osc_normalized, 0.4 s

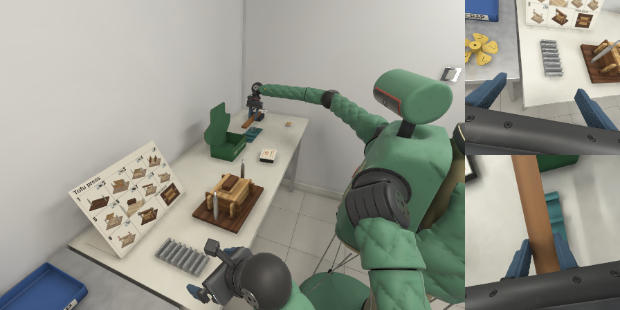R 909 -546 142, -5 38 -93, 99 16 1, 35. L 376 611 233, 73 -16 -66, -15 -99 7, 110. Base. Camera 139 871 753, 48 -72 -50, -83 -55 0

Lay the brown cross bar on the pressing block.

[-0.314, 0.456, 0.217, 0.000, 0.000, 0.000, 0.54, 0.002, 0.000, -0.001, 0.000, 0.000, 0.000, -1.00, 0.000, 0.000, 0.000]
